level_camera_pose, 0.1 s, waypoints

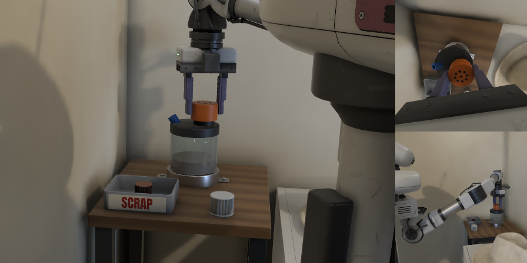R 22 221 1175, 0 100 0, 97 0 24, 53. Base. Camera 1221, 1 22 97, 100 -4 0
R505555544500600500597500524053 B500500500

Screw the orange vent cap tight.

R505555544499600500587501450043
